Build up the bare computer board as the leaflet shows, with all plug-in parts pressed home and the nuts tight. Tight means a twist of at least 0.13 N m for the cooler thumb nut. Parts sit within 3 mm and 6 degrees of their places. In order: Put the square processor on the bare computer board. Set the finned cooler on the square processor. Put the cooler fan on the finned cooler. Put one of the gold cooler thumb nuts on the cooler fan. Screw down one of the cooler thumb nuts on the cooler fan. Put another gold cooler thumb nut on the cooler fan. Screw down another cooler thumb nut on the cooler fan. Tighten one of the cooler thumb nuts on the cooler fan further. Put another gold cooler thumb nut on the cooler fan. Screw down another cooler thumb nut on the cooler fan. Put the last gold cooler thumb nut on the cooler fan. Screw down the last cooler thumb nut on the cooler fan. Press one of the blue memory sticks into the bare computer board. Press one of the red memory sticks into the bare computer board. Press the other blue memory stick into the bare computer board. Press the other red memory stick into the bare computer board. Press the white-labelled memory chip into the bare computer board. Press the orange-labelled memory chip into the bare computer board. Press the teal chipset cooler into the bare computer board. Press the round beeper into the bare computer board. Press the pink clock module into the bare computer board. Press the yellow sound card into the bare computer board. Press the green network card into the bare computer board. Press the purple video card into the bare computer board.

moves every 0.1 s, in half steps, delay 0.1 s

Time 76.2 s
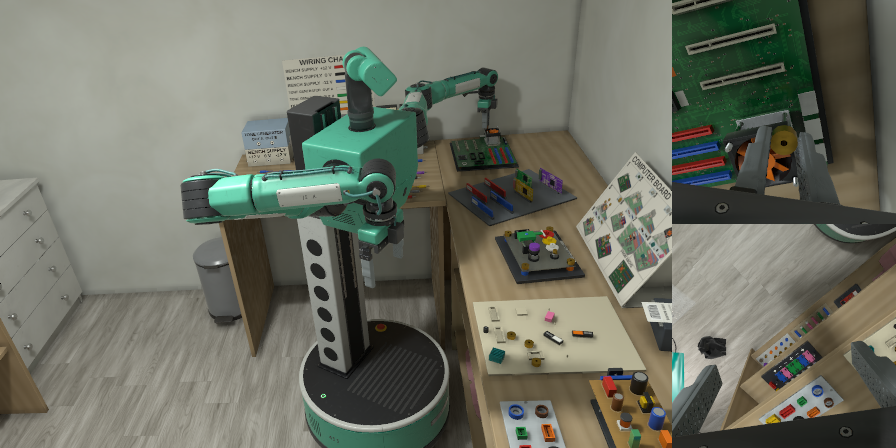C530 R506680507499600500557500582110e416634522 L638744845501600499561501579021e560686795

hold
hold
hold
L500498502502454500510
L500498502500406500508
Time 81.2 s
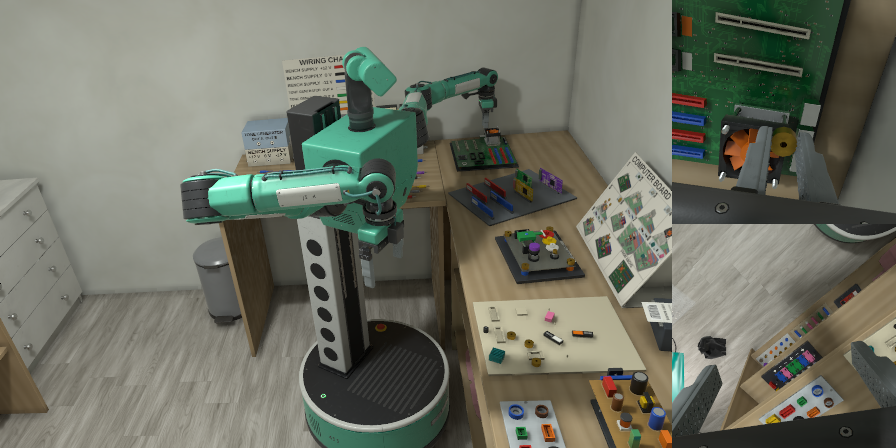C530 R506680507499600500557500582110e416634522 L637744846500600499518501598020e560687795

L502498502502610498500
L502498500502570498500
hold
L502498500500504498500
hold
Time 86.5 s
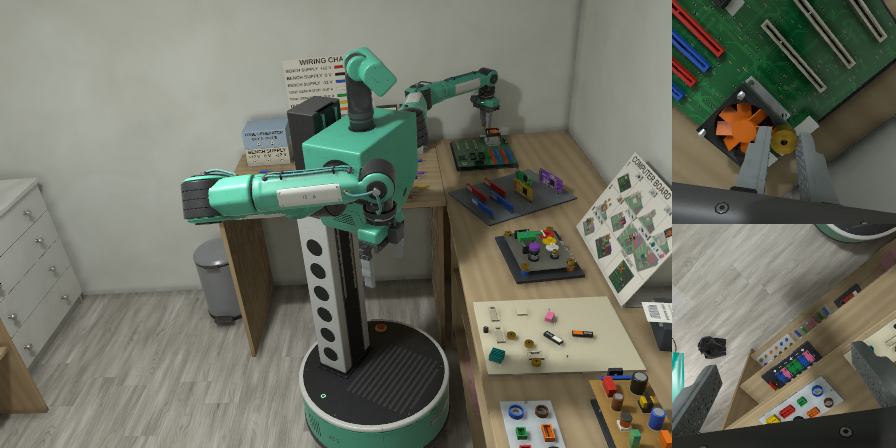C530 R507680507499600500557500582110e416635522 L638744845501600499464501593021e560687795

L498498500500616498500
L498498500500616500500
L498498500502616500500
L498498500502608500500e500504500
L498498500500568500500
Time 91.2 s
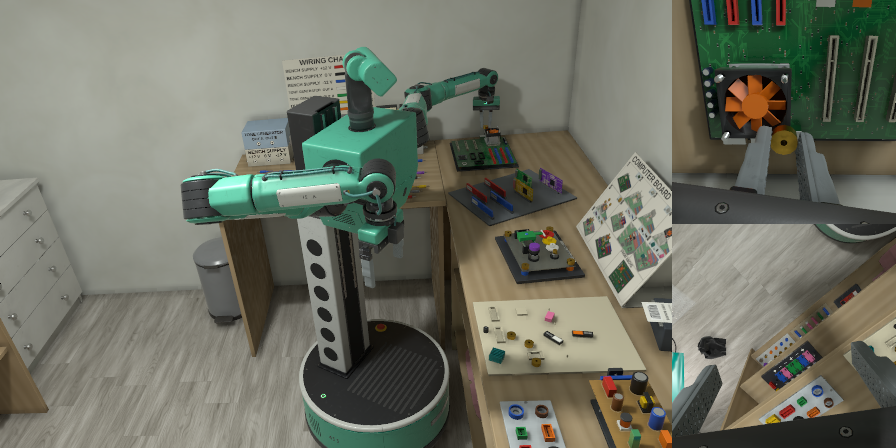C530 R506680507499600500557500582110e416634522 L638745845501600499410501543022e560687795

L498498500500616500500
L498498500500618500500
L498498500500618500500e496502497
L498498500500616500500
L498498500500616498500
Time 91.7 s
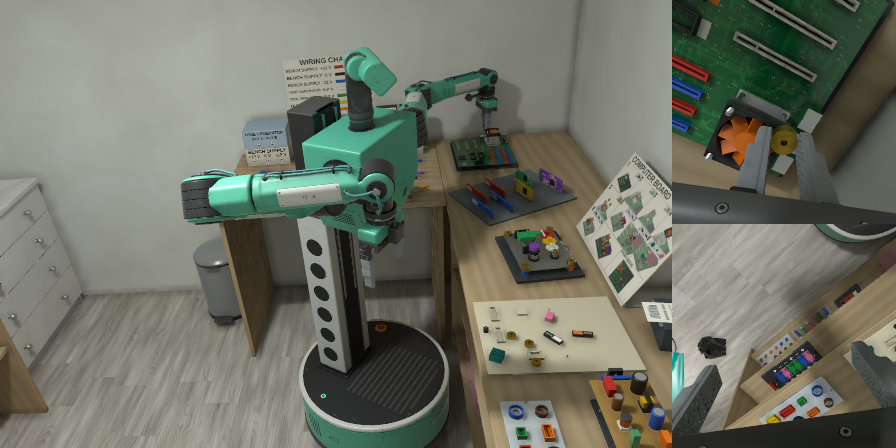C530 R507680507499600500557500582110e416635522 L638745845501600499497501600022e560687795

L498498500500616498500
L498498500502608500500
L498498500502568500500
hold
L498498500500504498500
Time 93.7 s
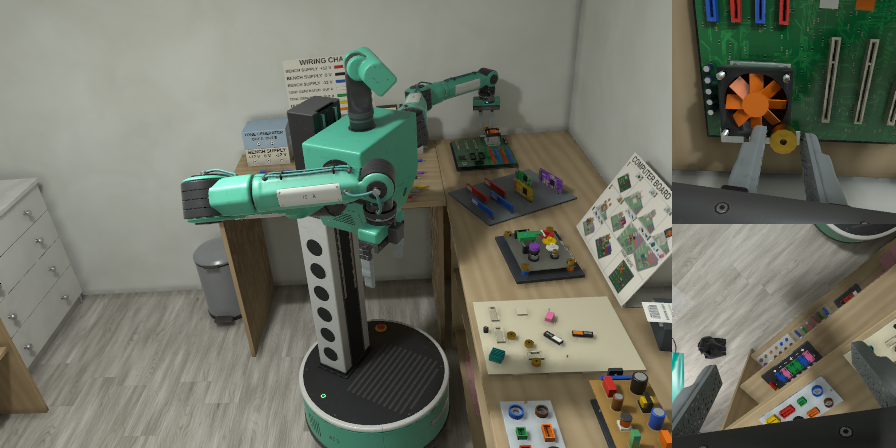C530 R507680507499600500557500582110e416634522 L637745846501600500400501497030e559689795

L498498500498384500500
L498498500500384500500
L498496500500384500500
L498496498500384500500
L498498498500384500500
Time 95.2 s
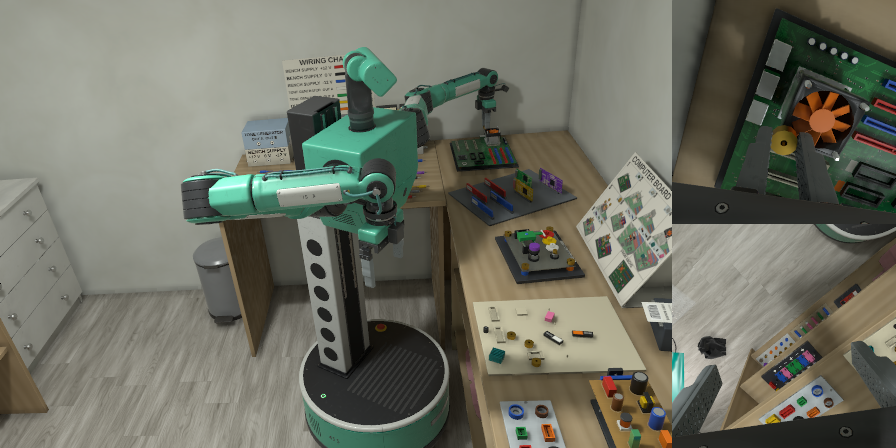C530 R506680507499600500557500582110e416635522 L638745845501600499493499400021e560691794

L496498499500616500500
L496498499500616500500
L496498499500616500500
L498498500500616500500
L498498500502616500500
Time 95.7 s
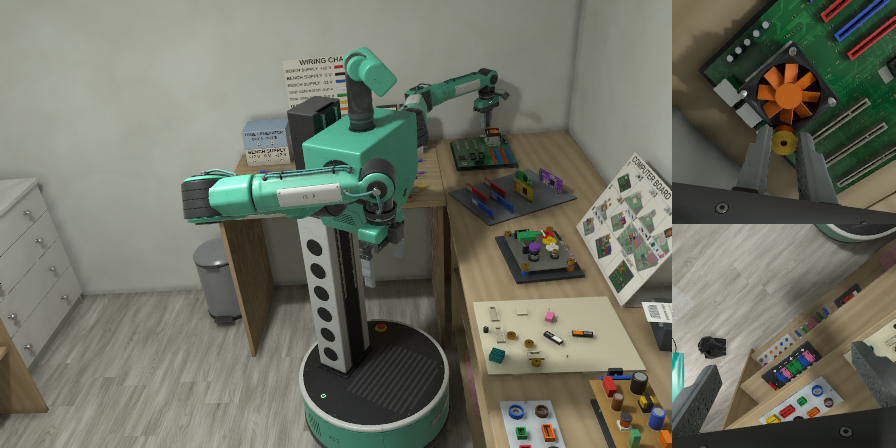C530 R507680507499600500557500582110e416635522 L638745845501600499409500459020e560689795

L498498500502616500500
L498498500500616500500
L498498500500616500500
L498498500500618500500e498502498
L498498500500618500500
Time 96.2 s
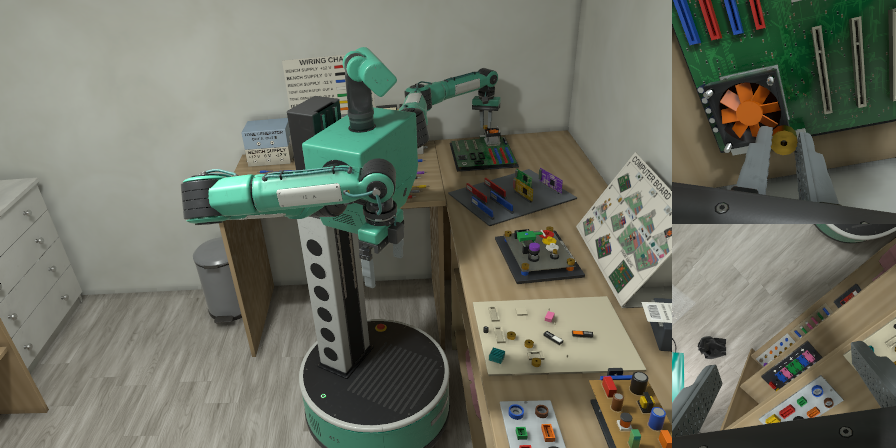C530 R507680507499600500557500582110e416635522 L637745845501600499415501552020e560687795

L498498500500616500500
L498498500500616498500
L498498500502616498500
L498498500502616500500
L498498500502616500500
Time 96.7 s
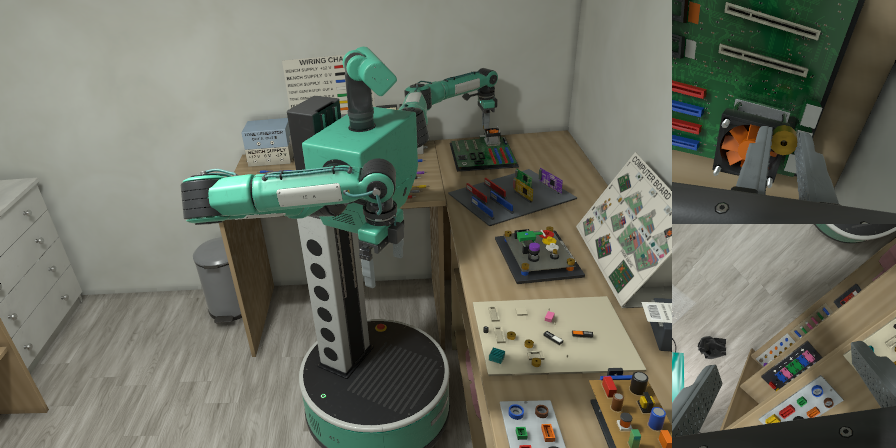C530 R507680507499600500557500582110e416634522 L637745845501600499518500598020e559686795

L498498500500608500500
L498498500500568500500
L498498500500526500500
hold
hold
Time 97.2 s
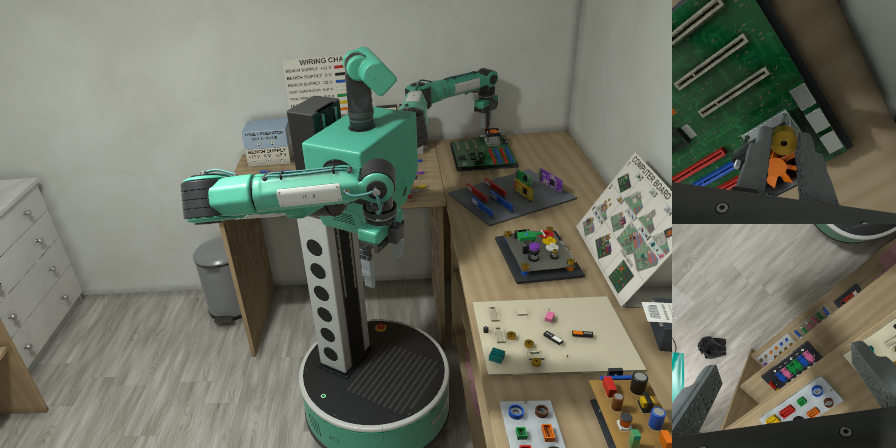C530 R507680507499600500557500582110e416634522 L637745846501600499573500569020e560685795

L498496500500498500519
hold
hold
hold
L497496495
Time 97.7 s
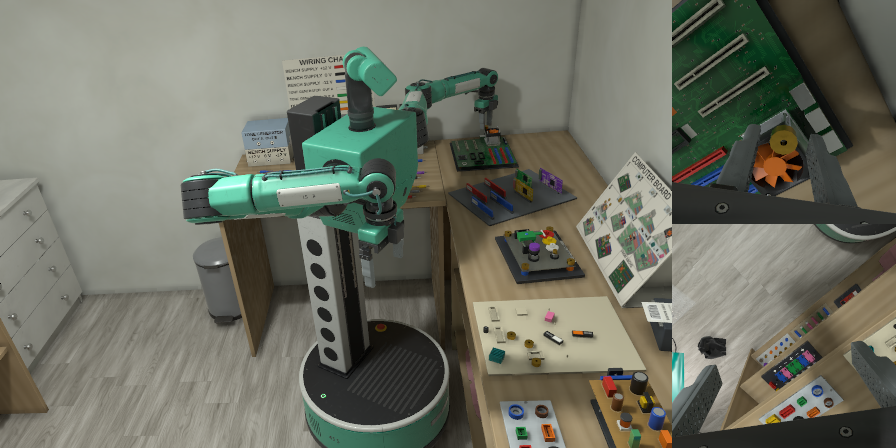C530 R507680507499600500557500582110e416634522 L638745846501600499572500569039e560685795

L495482485
L493468470
L488464439e450504505
L484470408
L480480383500498500500
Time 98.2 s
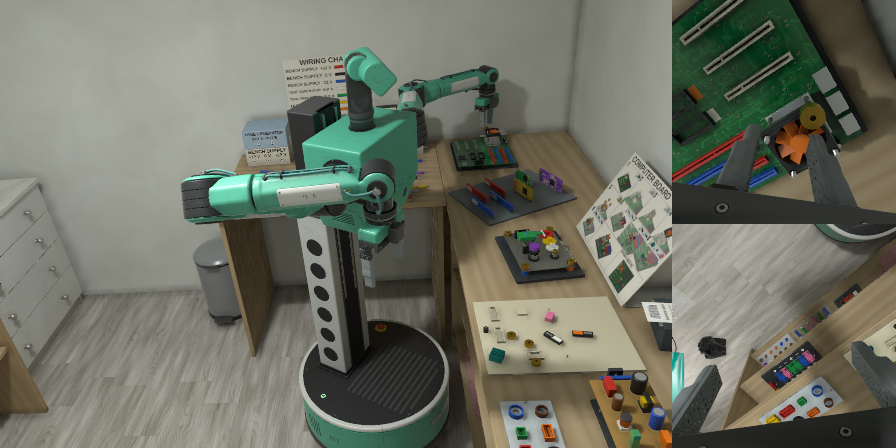C530 R507680507499600500557501582110e416634522 L636738833501600500572500569039e550686796

L477488366
L474494357498498500500e441508500
L475498355e454514498
L475500355496498499500e472516497
L476502358498496502500e480508499
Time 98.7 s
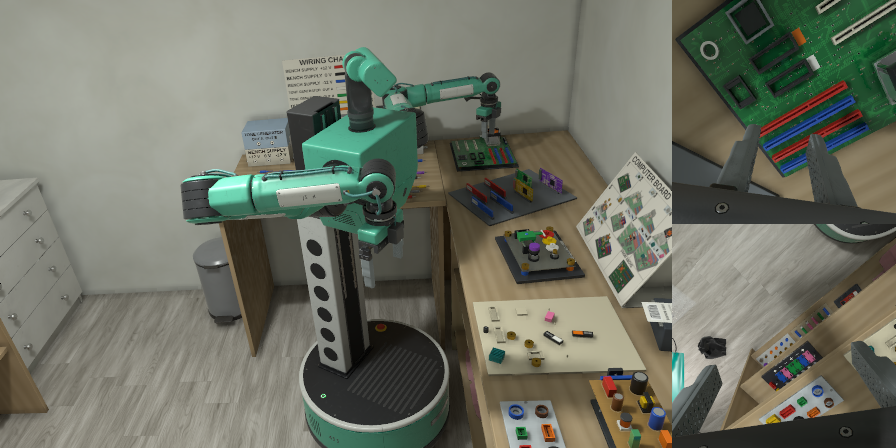C530 R506680507499600500557501582110e416634522 L629737796501600500571499571039e536688796

L476502358e496504499
L477500356498498502500e504504501
L475500355496498499500e516506499
L474500357498496500500e528502501
L476500358e544502502
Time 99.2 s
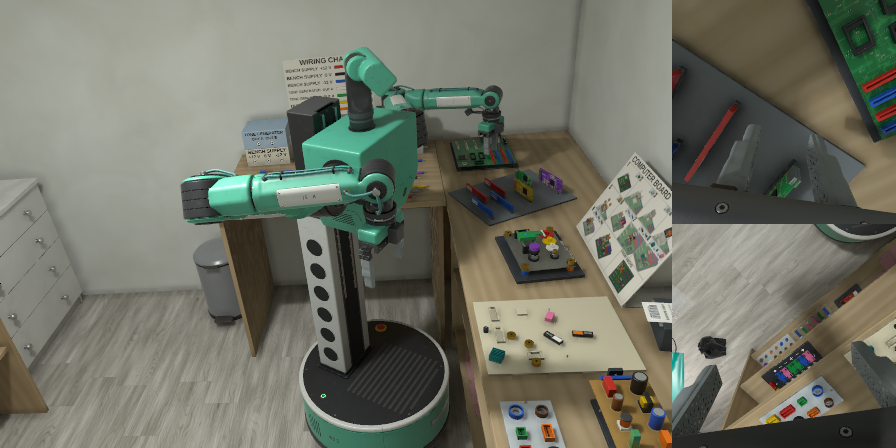C530 R506680507499600500557500582110e416634522 L623737758501600501569499573039e538688796

L477500356498498502500e565500499
L477500356496496501500e580490498
L476502358498496502500e599486493
L476500358498496502500e619486482
L477498356e637482469
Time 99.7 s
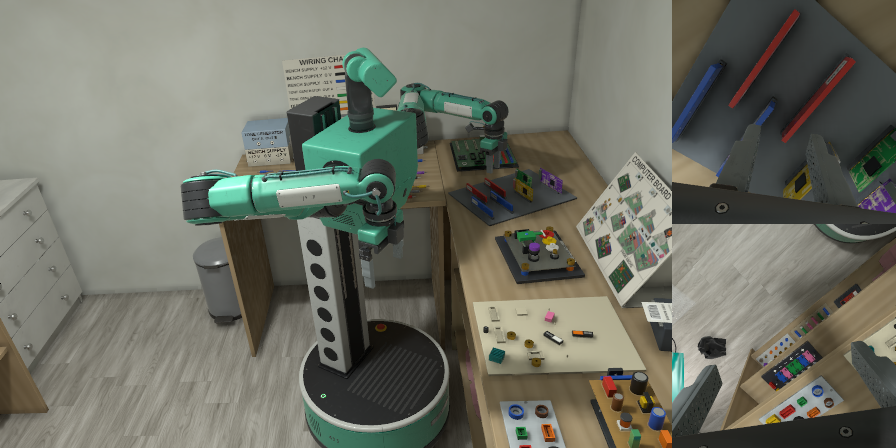C530 R506680507499600500557500582110e416635522 L618737724501600501567499575039e555687796

L474500357498496502500e653474452
L474502357
L476500358498496500500
L476500358498496500500
L476500358498496502500
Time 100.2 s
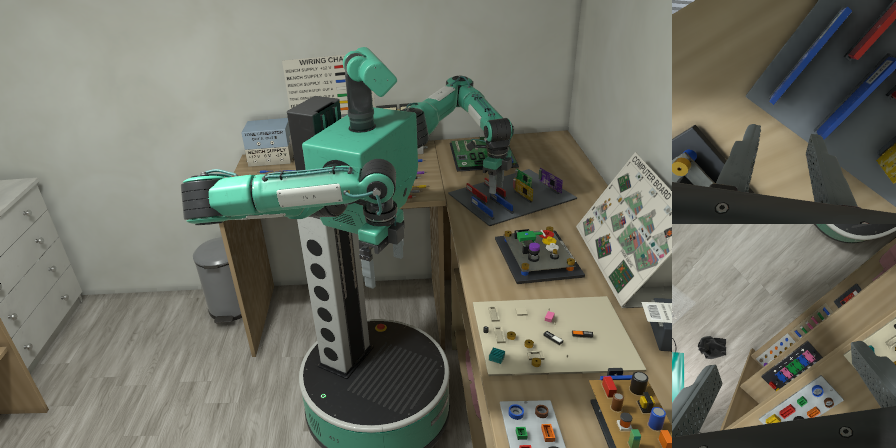C530 R507680507499600500557501582110e416635522 L611737682501600500564499577039e605677774

L474500357500496502500e645462347
L474500357e625462331
L477500356498496500500e600470323
L477500356e578482325
L476500358498496500500e557486325
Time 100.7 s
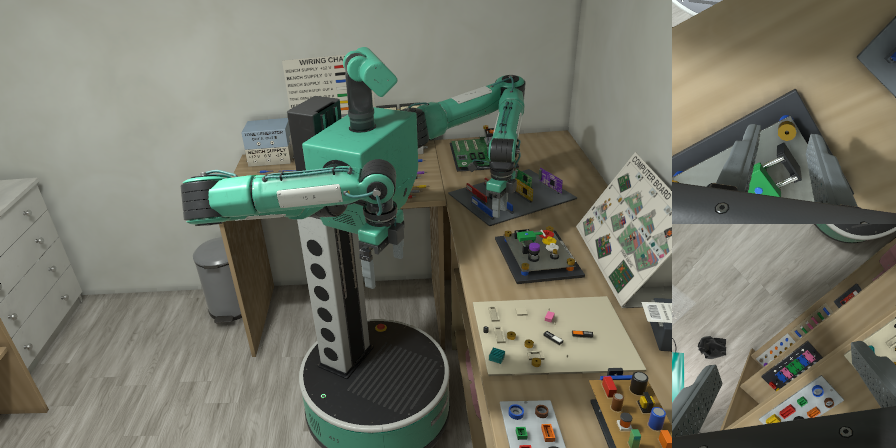C530 R507680507499600500557500582110e415635522 L605738647501600500561499579039e632670739

L474500357e538490328
L475500355498498502500e521496333
L477500356498496502500e507498343
L478500358
L478500358498498500500
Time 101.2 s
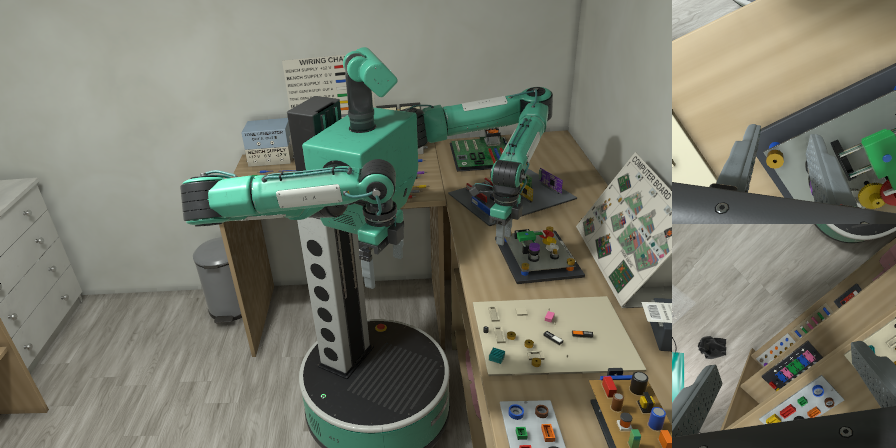C530 R506680506499600500557500582110e415635522 L599738609500600500559500581039e641667694

L477500356498498500500
L477500356498498500500e462506359
L476500358498498500500
L476502358498496500500
L476508358
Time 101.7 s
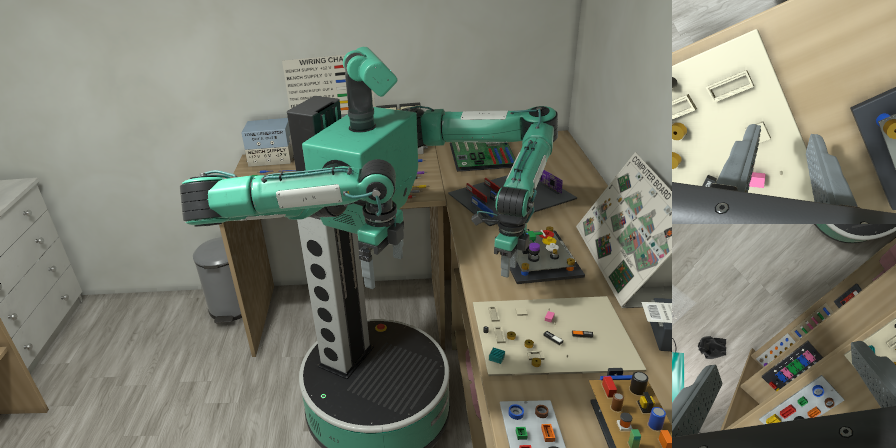C530 R506680506499600500557500582110e415634522 L593738571500600501557499582039e633669657

L479518364e427524382
L481530379498498498500e425522397
L484542406
L489548437
L496542467496500499500
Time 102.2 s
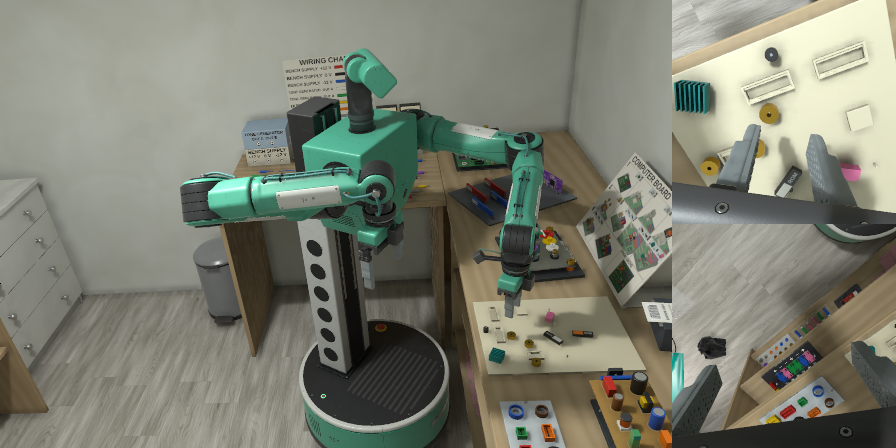C530 R506680506499600500557500582110e415635522 L588746540500600502556499583039e615676629

L500534486
L501518496
hold
hold
hold
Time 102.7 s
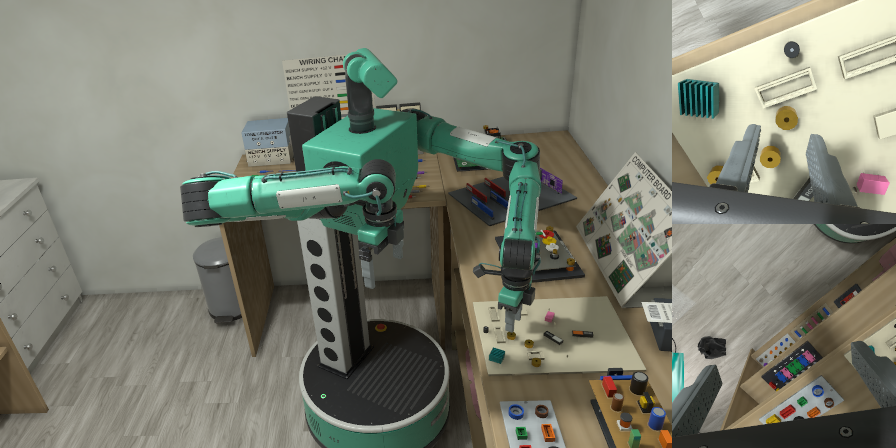C530 R506680507499600500557500582110e415635522 L587752537500600500556500583039e611681625

hold
hold
L501498504
L503498507
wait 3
L497526506
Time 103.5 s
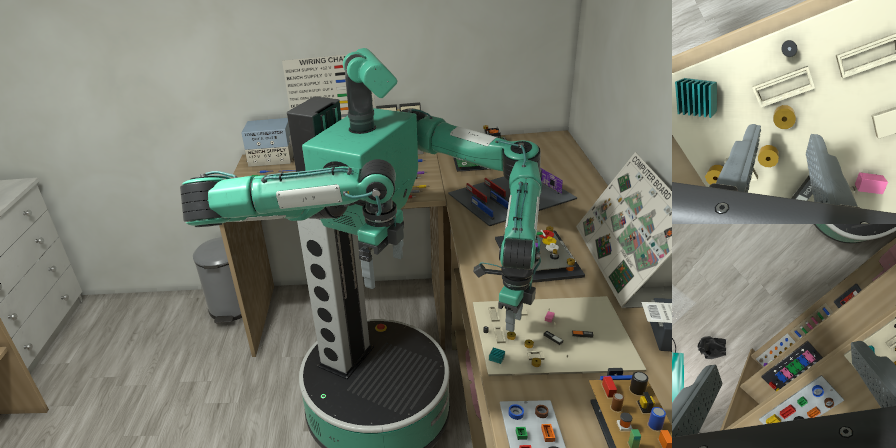C530 R506680507499600500557500582110e415635522 L588752537500600500556500583039e612681626

L495552507498500500500
L495550507
L497528504e493514495
L500512502
hold
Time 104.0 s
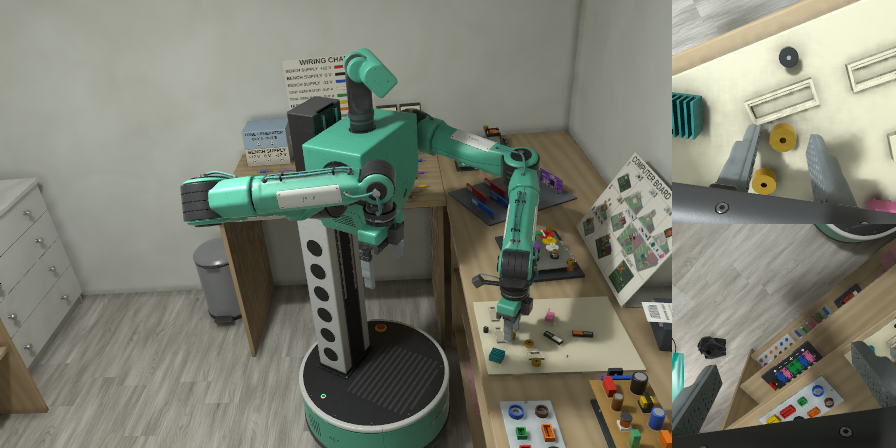C530 R506680506499600500557500582110e415635522 L587762538500600499556500583039e611686626

hold
hold
L499496504500500500479
hold
hold
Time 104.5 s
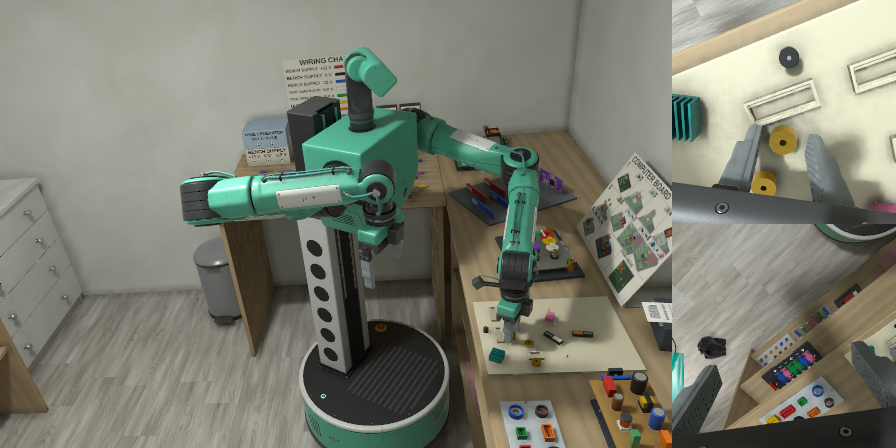C530 R506680507499600500557500582110e415634522 L587762538500600499556500583020e611686626

L500498502500500500497
L500486502
L500466502
L502440511500498500500
L506414525500494500500e523450520
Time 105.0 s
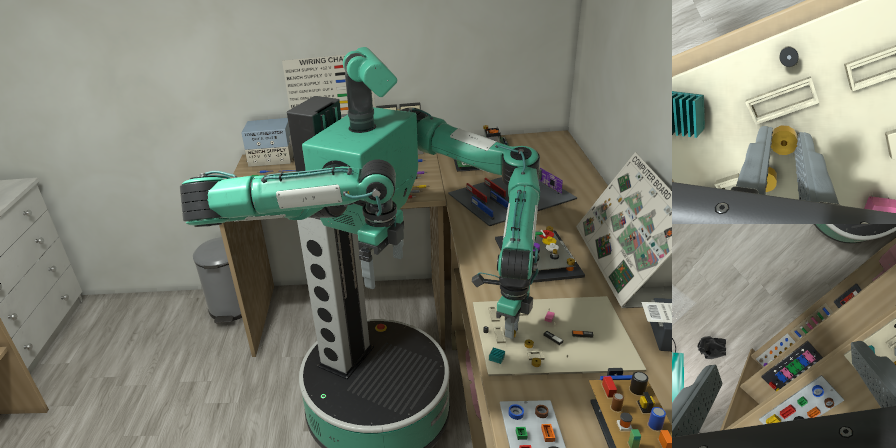C530 R506680506499600500557500582110e415634522 L587759538500600499556500583020e612685626

L511408553500486500500e538440539
L515418586500478500500
L523438614500470500500
L526460630502464500500
L528480639502460502500e560478610
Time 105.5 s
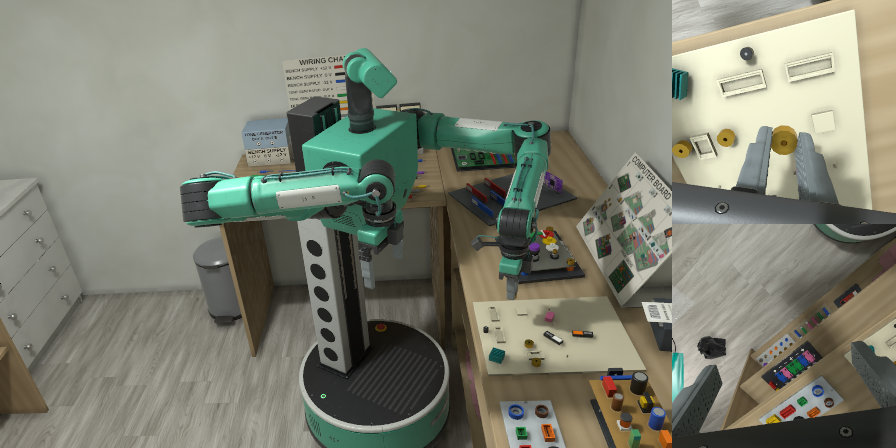C530 R506680507499600500557500582110e415635522 L591739554501600499542501591020e624671641

L528492641502458502500e554480619
L528498643502456502500e545486624
L528500643502456500500
L528500643502454500500
L528500643502450500500
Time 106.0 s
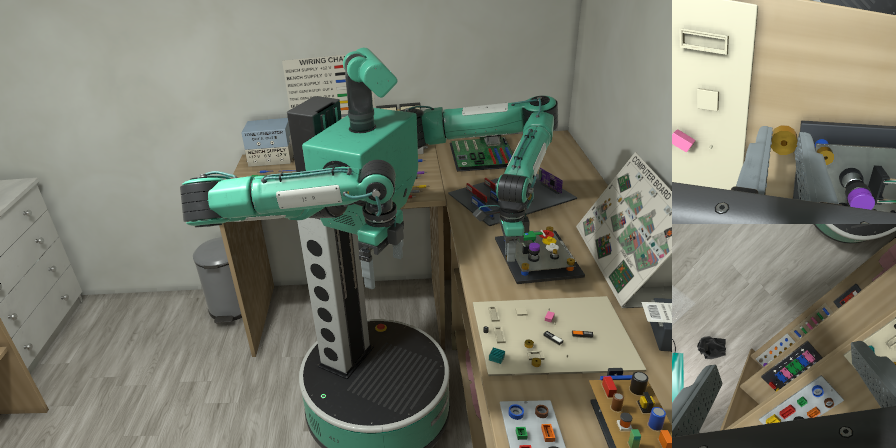C530 R506680507499600500557500582110e415635522 L599736595501600499500501600020e640666682

L528500643502446500500e508496641
L528500641502444500500e497498646
L528500641502442502500e484504651
L528500643502440502500
L530500643502438500500
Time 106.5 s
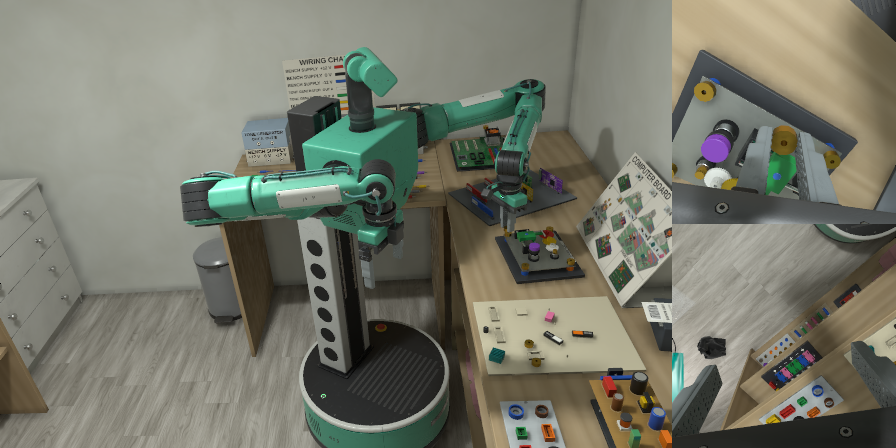C530 R506680507499600500557500582110e415635522 L606736629501600500456501590020e639666714

L530500643502436500500
L528500641502434500500
L528500641502432500500
L528500641502432500500
L528500641502430500500
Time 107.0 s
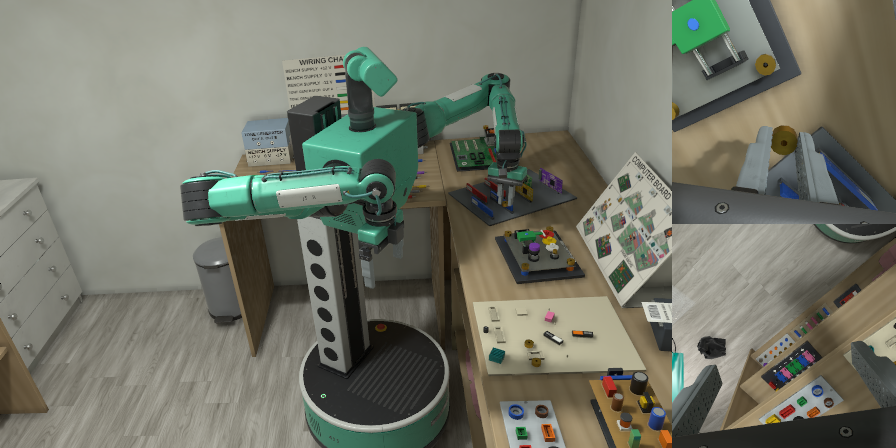C530 R506680507499600500557500582110e415635522 L614736666500600500413500550020e620672759

L528500641502430498500
L530500641502430498500e358542593
L530500641502430500500e359548577
L530500641502432500500
L528500643502434500500
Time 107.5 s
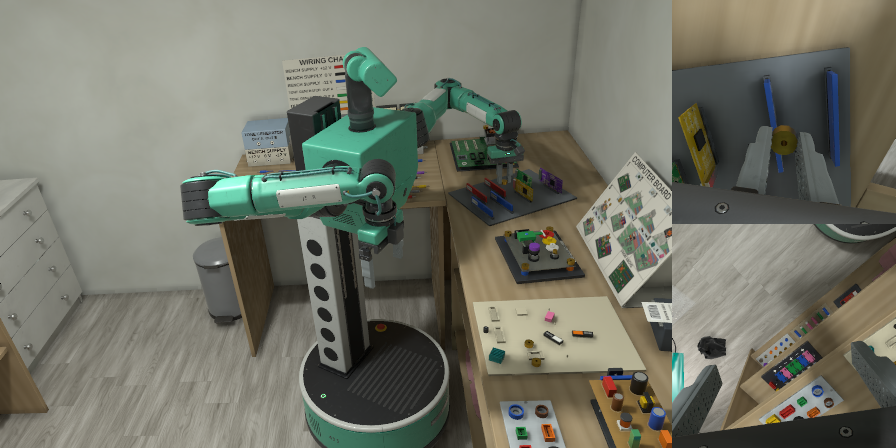C530 R506680507499600500557500582110e415634522 L623736707500600500402500481020e576685790

L528500643502434500500e391522530
L530500643502436500500e409520519
L530500643502438498500e423520511
L527500633502444498500e442512506
L523500612502454500500e461514503
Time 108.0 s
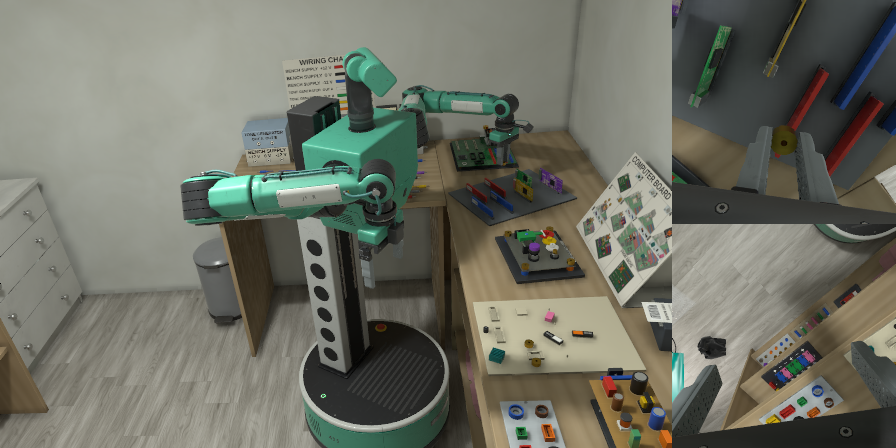C530 R507680507499600500557500582110e416635522 L631736744500600499429499430020e552691795

L519500599502462500500e479544494
L521498601502462500500e488570488
L524500620502456500500e497568485
L527500637502452500500e504546489
L528500643502454500500e511518494
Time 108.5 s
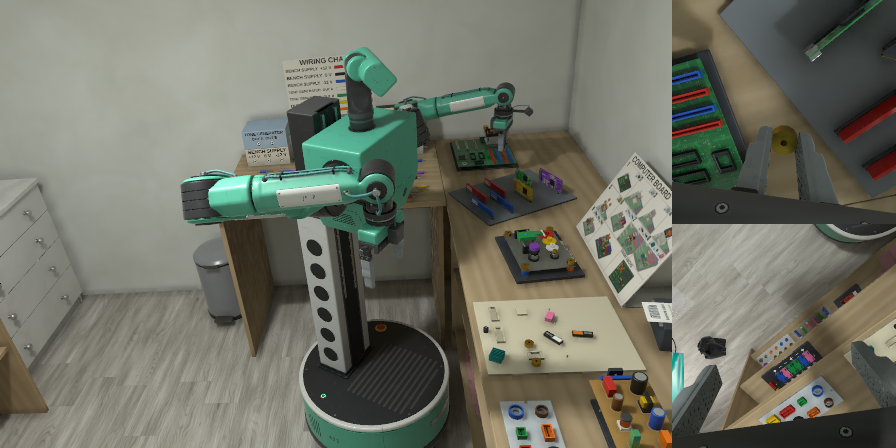C530 R506680507499600500557500582110e416635522 L636736770500600499457499410020e549702793

L528498643504456499500e518496499
L528498641504456499500e528486501
L528500639502458498500e538482501
L527500635502462498500e545476500
L523504624504468501500e549472498
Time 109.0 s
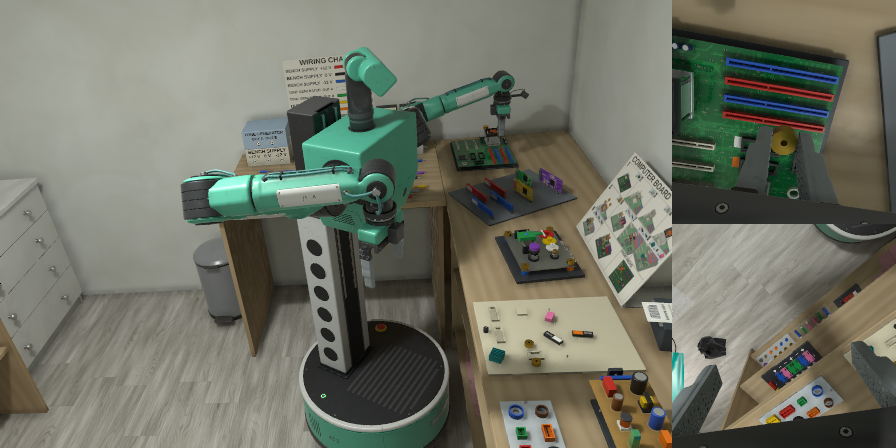C530 R506680507499600500557500582110e416635522 L645737811500600498501498400020e558701792

L518506603504474501500
L515508576504480499500
L507512550502486498500
L503510529502492498500
L500504512
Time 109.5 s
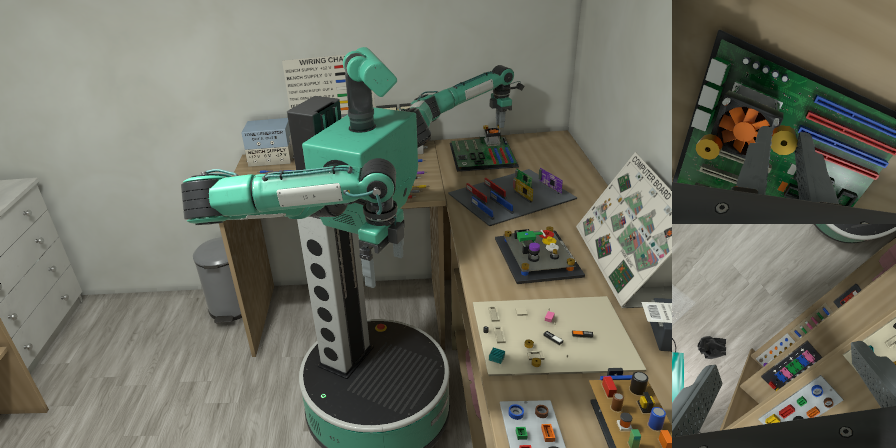C530 R507680507499600500557500582110e416635522 L649740832500600499520499402020e567697792

hold
hold
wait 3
L496496497
hold
L496498497
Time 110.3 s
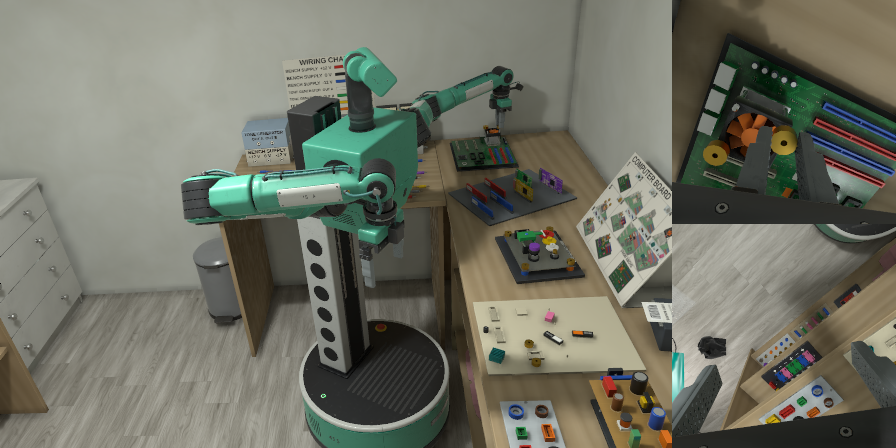C530 R507680507499600500557500582110e416635522 L649740832500600500521500402020e566697792

hold
hold
L498500500
L498502498498500500500
L498506498
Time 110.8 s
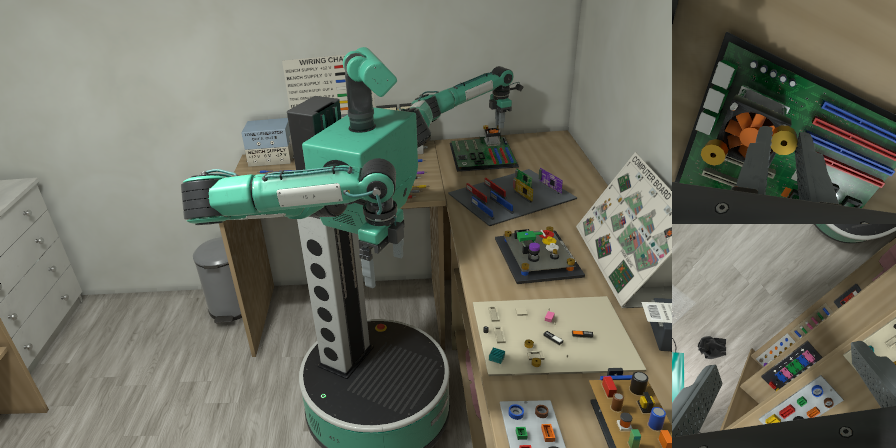C530 R507680507499600500557500582110e416635522 L649741832500600500521500402020e566697792

L498506500
L496510499
L496514499
L498510500
hold
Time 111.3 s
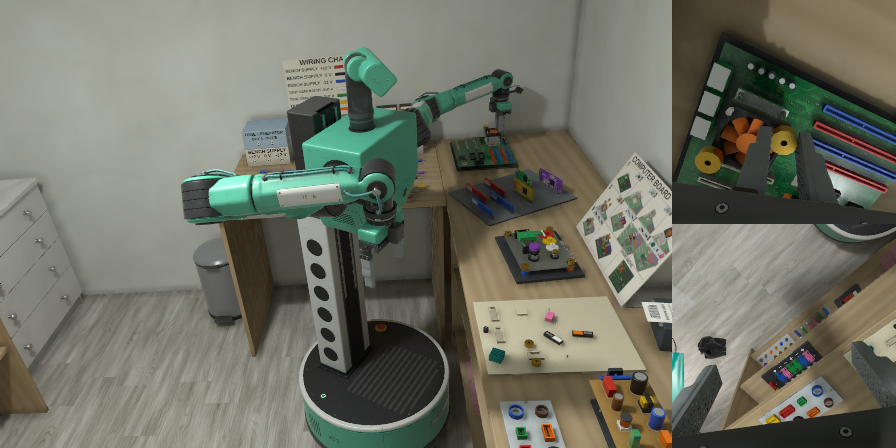C530 R507680507499600500557500582110e416635522 L649744832500600499521499402021e566698791

hold
L498500500500548500500
L496500499500594500500
L496500499500612500500e496496501
L496500499500616500500
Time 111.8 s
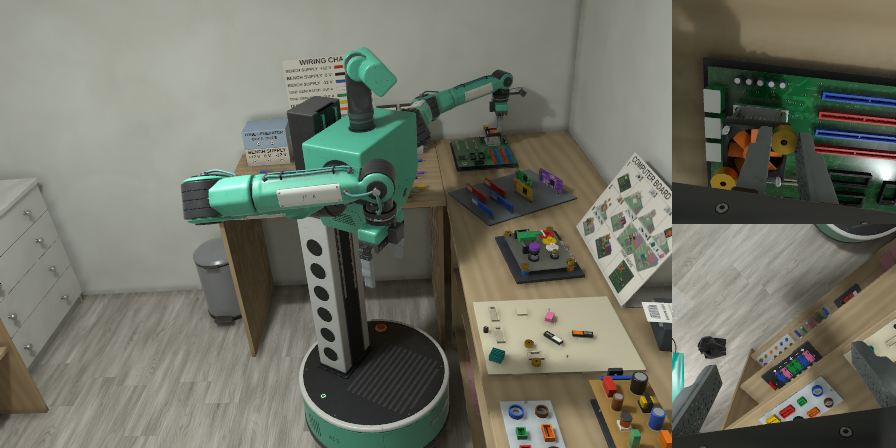C530 R507680507499600500557500582110e416635522 L649744832500600500467500406020e566697792

L496500499500616500500
L496500499500616500500
L496500499500616500500
L496500499500616500500e500496502
L496500499500614502500
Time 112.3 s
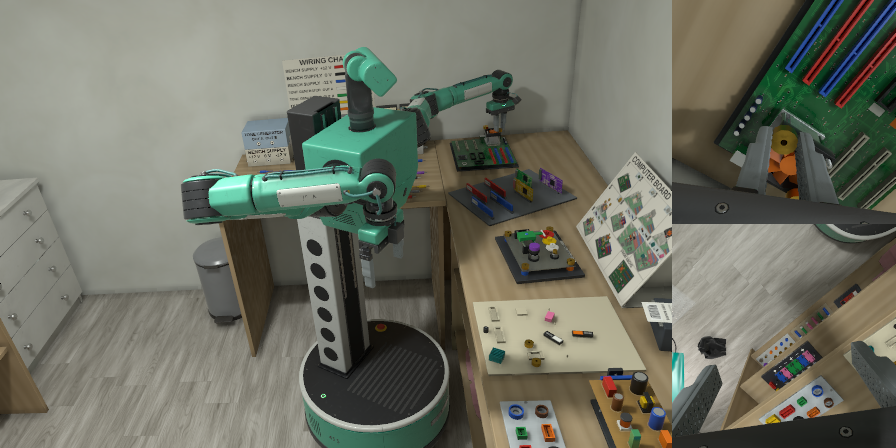C530 R507680507499600500557500582110e416635522 L649744832501600500401501484020e565694793

L496500499500614502500
L496500499500616500500
L496500499500616500500
L496500499500616500500e500494502
L496500499500616500500
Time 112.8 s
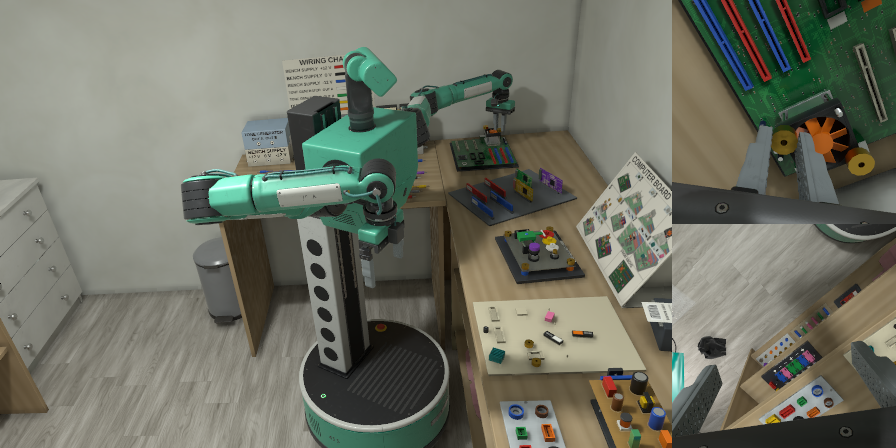C530 R507680507499600500557500582110e416635522 L649744832501600499438501579020e565691793

L496500499502616500500
L496500499502614500500e500494502
L496500499500614500500
L496500499500616500500
L496500499502616500500e500494502
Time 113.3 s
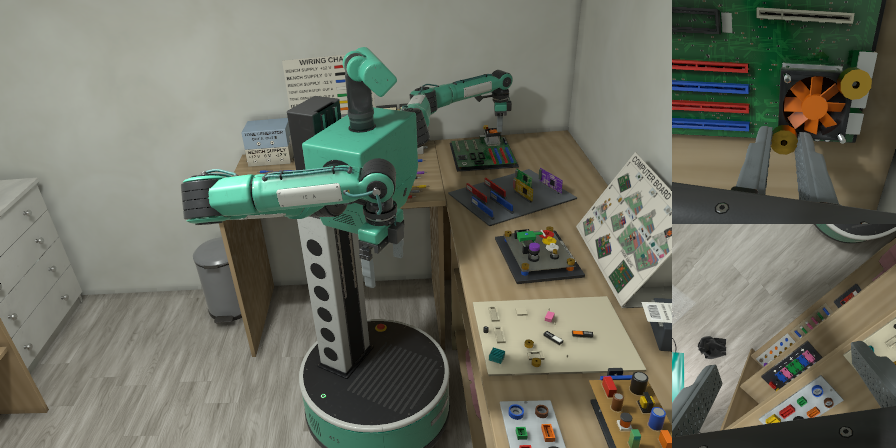C530 R507680507499600500557500582110e416635522 L649744832501600499539500592020e564689793

L496500499502616500500
L496498499500616500500
L496498499500616500500e502500500
L496498499500614500500
L496498499502614500500
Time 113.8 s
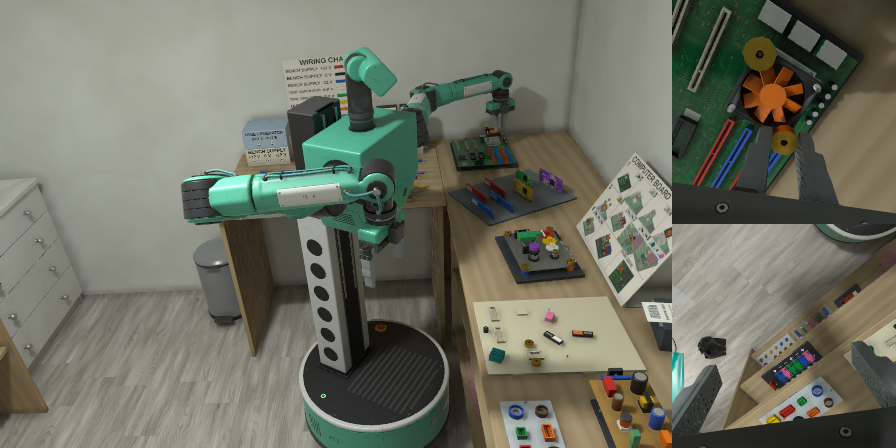C530 R507680507499600500557501582110e416634522 L649744832501600499600499510020e564688794

L496498499502614500500
L496498499500614500500e500500500
L496498499500614500500
L496498499500606500500
L496498499500568500500
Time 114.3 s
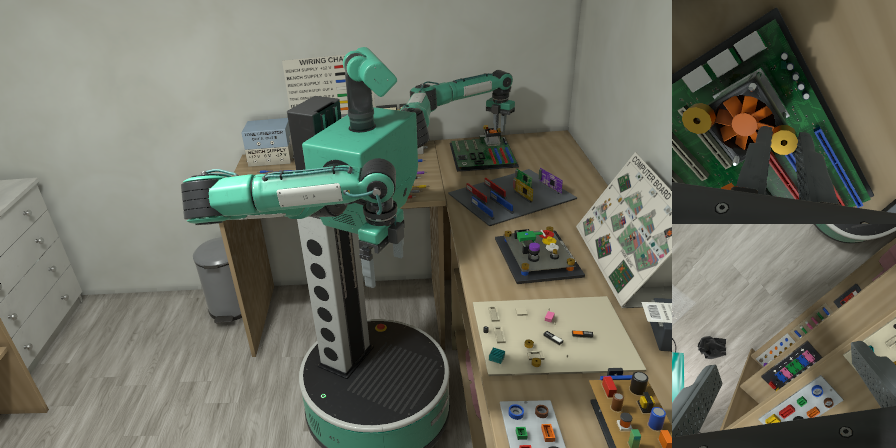C530 R507680507499600500557500582110e416635522 L649744832501600499566499425020e564688794

hold
hold
hold
L496498499500450500510
L496498499500400500500e500506500
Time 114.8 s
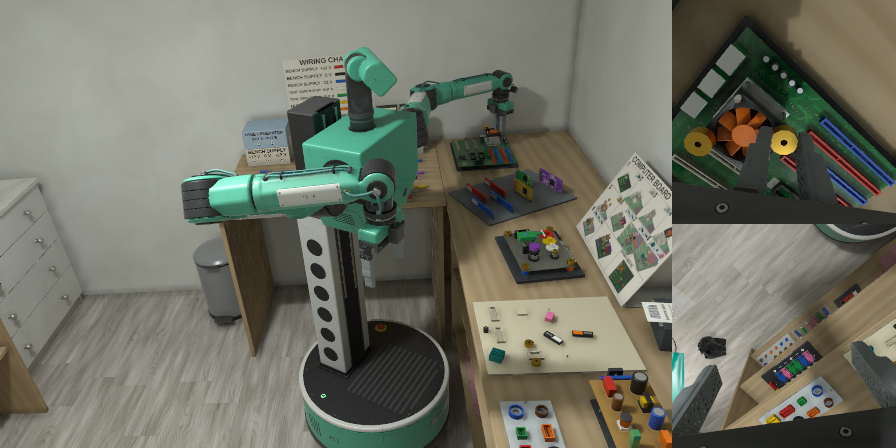C530 R507680507499600500557501582110e416635522 L649744832501600499553499415020e564687794

L496498499500382500500
L498498498500380500500
L498498500500380500500e502504500
L498498500500382500500
L498496500500382500500e502510498
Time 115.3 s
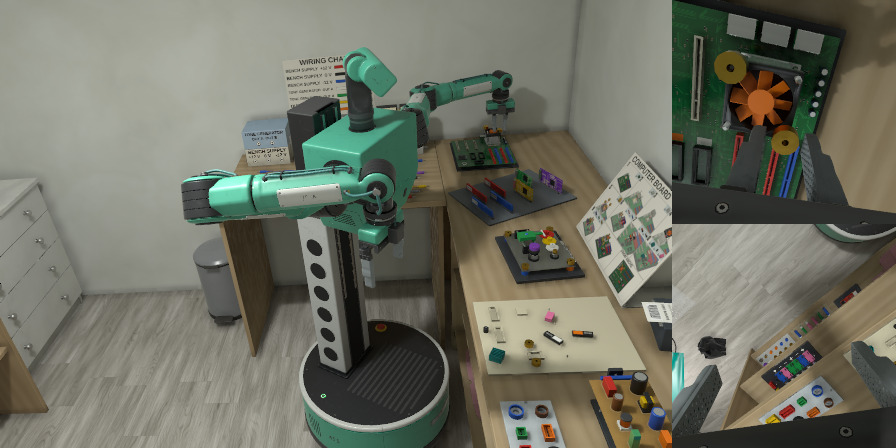C530 R507680507499600500557500582110e416635522 L649744832501600500600499508030e564688794

L498496500500382500500
L498498500498380500500
L498498500498380500500
L498498500500382500500e500510498
L498498500500382500500
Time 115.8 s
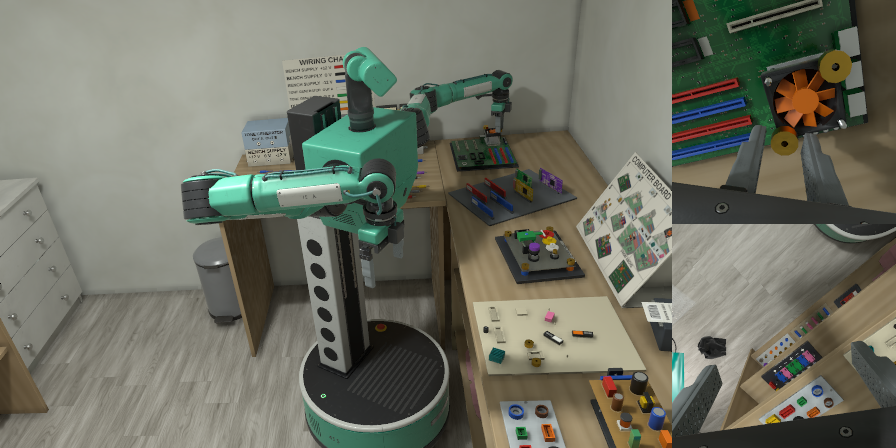C530 R507680507499600500557500582110e416635522 L649744832501600499527500596030e564690793

L498498500500382500500
L498496500500380500500
L498496498500380500500e502510498
L498496500500382500500
L498498500500382500500
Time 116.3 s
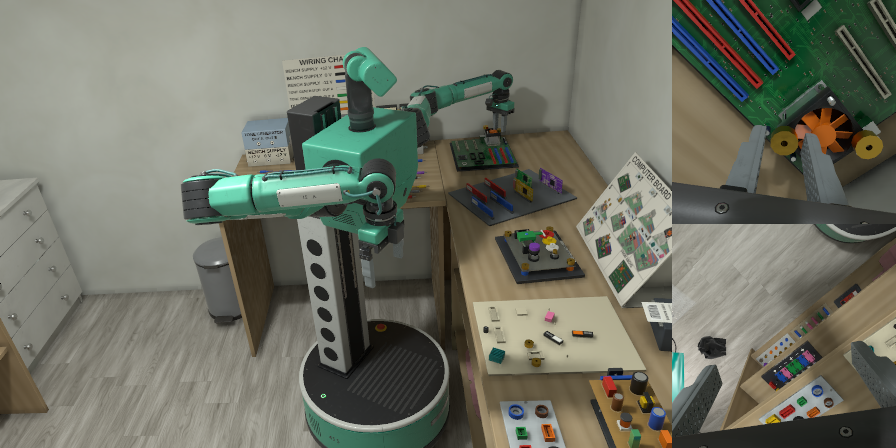C530 R507680507499600500557500582110e416635522 L649744832500600500433501574030e565691793

L498498500500382500500
L496498499500380500500e501516496
L496496499500380498500
L498496500500382498500
L500496500500382500500
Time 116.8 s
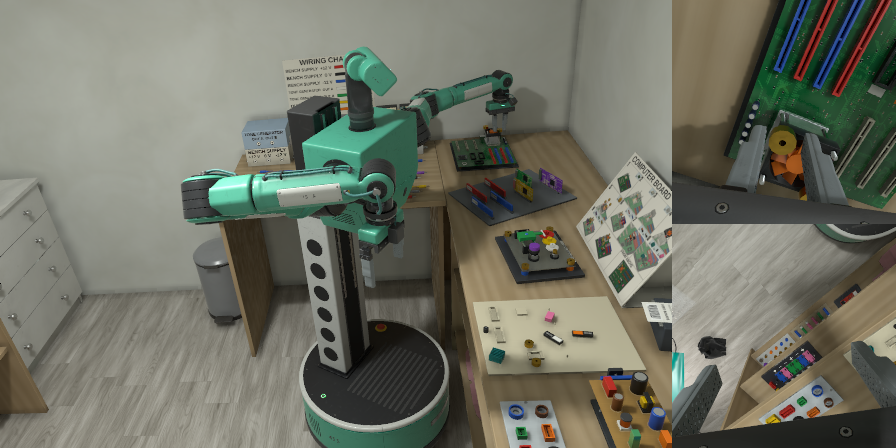C530 R507680507499600500557501582110e416634522 L649744832500600500407500463030e565695792

L498498500500382500500
L498498500500382500500e503514496
L498498500500380500500
L498496500500388500500
L498496500500430498500
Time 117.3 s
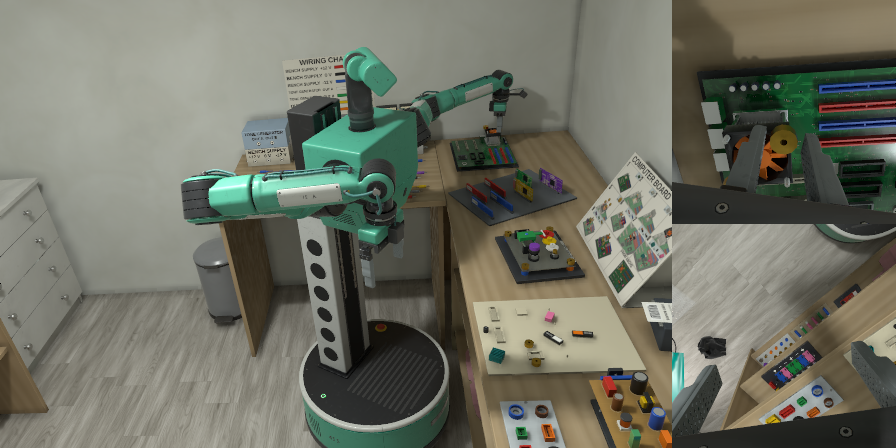C530 R507680507499600500557500582110e416635522 L649744832500600499490499401030e566697792

hold
L496498499500496500500
hold
L498498500
L498498500500510500488
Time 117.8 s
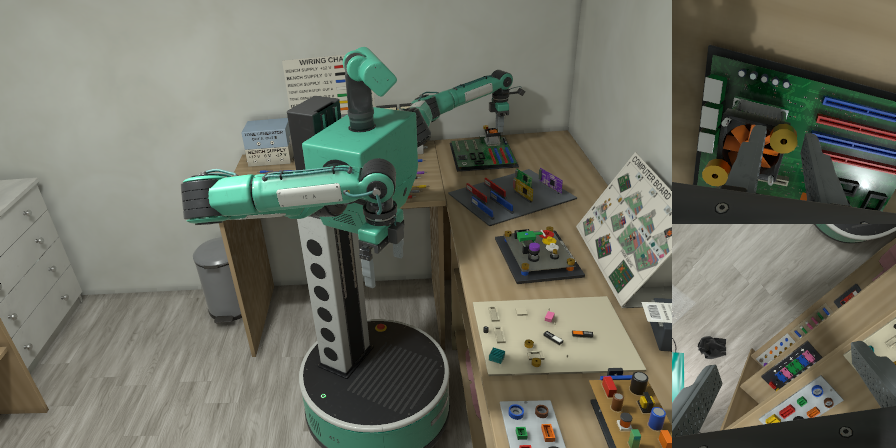C530 R507680507499600500557500582110e416635522 L649744832500600499501499400030e566697792

L498498500500550500500
L498496500500594500500
L498496500500614500495e498492502
L498496498500618500500
L498496498500620500500
